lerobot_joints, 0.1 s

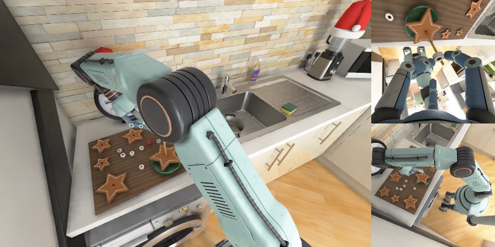R joints -20 33 62 -20 105 130, 480 92 1141, -31 -42 -85, -26 -82 50, 48, tips 0 -3 144, 28 16 148, -52 30 147. Torso joints 282. Base. Camera 45 169 1539, 64 -36 -68, -49 -87 0
{"j1.pos": -19.8, "j2.pos": 32.9, "j3.pos": 62.1, "j4.pos": -19.8, "j5.pos": 104.6, "j6.pos": 130.3, "grip.pos": 34, "thumb_x.pos": 0.0, "thumb_y.pos": -3.5, "thumb_z.pos": 143.9, "index_x.pos": 27.7, "index_y.pos": 16.2, "index_z.pos": 147.8, "middle_x.pos": -52.2, "middle_y.pos": 30.0, "middle_z.pos": 146.6, "t1.pos": 282.1, "forward.pos": 0.0, "left.pos": 0.0, "turn_left.pos": 0.0}

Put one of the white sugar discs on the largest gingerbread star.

{"j1.pos": -17.2, "j2.pos": 29.1, "j3.pos": 67.5, "j4.pos": -16.3, "j5.pos": 104.9, "j6.pos": 137.3, "grip.pos": 32, "thumb_x.pos": 0.0, "thumb_y.pos": -2.4, "thumb_z.pos": 143.4, "index_x.pos": 26.4, "index_y.pos": 14.4, "index_z.pos": 148.0, "middle_x.pos": -51.8, "middle_y.pos": 29.8, "middle_z.pos": 146.6, "t1.pos": 282.1, "forward.pos": 0.1, "left.pos": -0.1, "turn_left.pos": 0.0}
